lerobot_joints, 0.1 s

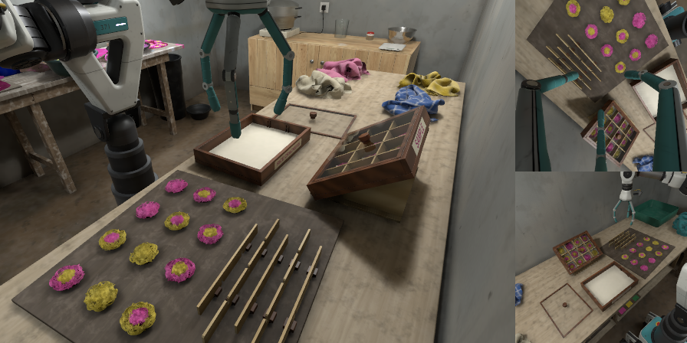R joints 122 32 -99 74 -71 100 106, 602 -121 280, 0 0 -100, -45 89 0, 104, tips 0 -57 200, 51 29 200, -51 29 200. Torso joints 268. Base. Camera 879 -474 472, -48 68 -56, 82 57 -1
{"j1.pos": 121.6, "j2.pos": 31.8, "j3.pos": -99.0, "j4.pos": 74.0, "j5.pos": -70.5, "j6.pos": 100.4, "j7.pos": 105.7, "grip.pos": 59, "thumb_x.pos": 0.0, "thumb_y.pos": -57.0, "thumb_z.pos": 199.8, "index_x.pos": 51.0, "index_y.pos": 29.2, "index_z.pos": 199.8, "middle_x.pos": -51.0, "middle_y.pos": 29.2, "middle_z.pos": 199.8, "t1.pos": 268.3, "forward.pos": 0.0, "left.pos": 0.0, "turn_left.pos": 0.0}

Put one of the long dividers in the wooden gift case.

{"j1.pos": 120.2, "j2.pos": 33.1, "j3.pos": -98.4, "j4.pos": 73.1, "j5.pos": -72.4, "j6.pos": 100.5, "j7.pos": 91.2, "grip.pos": 48, "thumb_x.pos": 0.0, "thumb_y.pos": -45.5, "thumb_z.pos": 199.8, "index_x.pos": 41.1, "index_y.pos": 23.7, "index_z.pos": 199.8, "middle_x.pos": -41.0, "middle_y.pos": 23.7, "middle_z.pos": 199.8, "t1.pos": 268.3, "forward.pos": 0.0, "left.pos": 0.0, "turn_left.pos": 0.0}
